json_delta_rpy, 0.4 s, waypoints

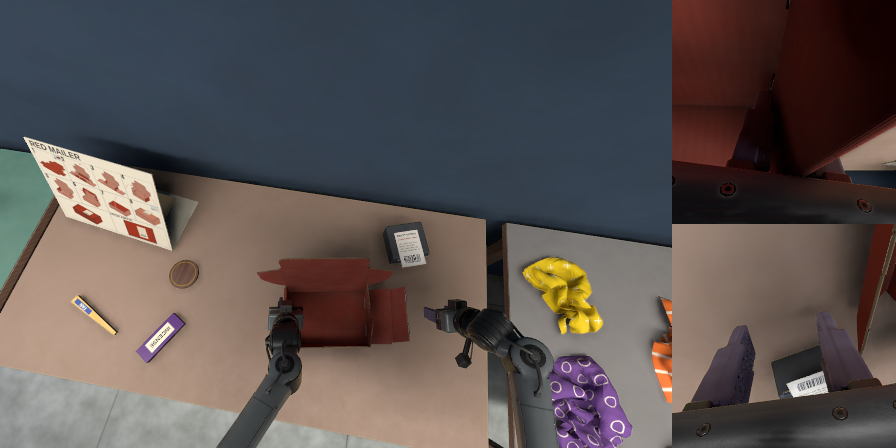R 292 -280 129, 26 19 -95, -8 98 18, 52. L 329 154 31, 53 15 -83, -3 99 16, 21. Base. Head 0 69. Camera 216 0 996, 36 0 -93, 0 -100 0

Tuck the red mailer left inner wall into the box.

{"right": {"position": {"x": 0.3, "y": 0.3, "z": -0.5}, "rotation": {"roll": -0.2, "pitch": -0.1, "yaw": 0.2}}, "left": {"position": {"x": 3.5, "y": -0.3, "z": -0.3}, "rotation": {"roll": 0.9, "pitch": -2.0, "yaw": -1.2}, "grip": 0.20}, "base": {"forward": -0.2, "left": -0.1, "turn_left": 0.0}}
